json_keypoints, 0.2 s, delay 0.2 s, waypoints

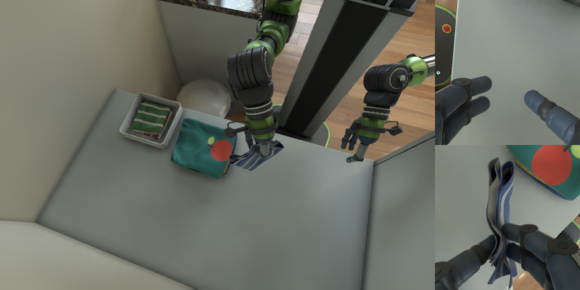R 456 -136 238, 5 4 -100, -68 -73 -7, 0, tips 0 -13 144, 12 2 146, -12 3 147. L 312 133 133, 27 7 -96, 93 23 28, 33, tips 0 26 145, 12 -24 146, -12 -25 147. Base. Camera 701 -104 831, -32 -20 -93, -43 90 -5
{"right": {"points": [449.5, -141.3, 358.0, 462.6, -128.8, 238.9, 449.0, -143.4, 237.6], "thumb": [0.0, -13.4, 144.5], "index": [11.5, 2.2, 146.1], "middle": [-11.5, 2.8, 147.3]}, "left": {"points": [280.3, 124.4, 247.9, 337.0, 138.9, 139.9, 287.8, 127.0, 125.3], "thumb": [0.0, 25.5, 145.4], "index": [11.5, -23.9, 146.3], "middle": [-11.5, -24.7, 146.8]}, "base": [0.0, 0.0, 0.000]}

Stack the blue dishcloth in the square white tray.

{"right": {"points": [445.8, -174.7, 359.7, 459.0, -162.0, 240.6, 445.2, -176.8, 239.3], "thumb": [0.0, 15.2, 127.9], "index": [11.5, -19.4, 133.5], "middle": [-11.5, -22.0, 132.7]}, "left": {"points": [279.9, 124.5, 248.1, 336.6, 138.8, 140.1, 287.2, 127.1, 125.5], "thumb": [0.0, 25.4, 145.3], "index": [11.5, -24.2, 146.4], "middle": [-11.5, -24.4, 146.8]}, "base": [-0.1, 0.0, 0.000]}
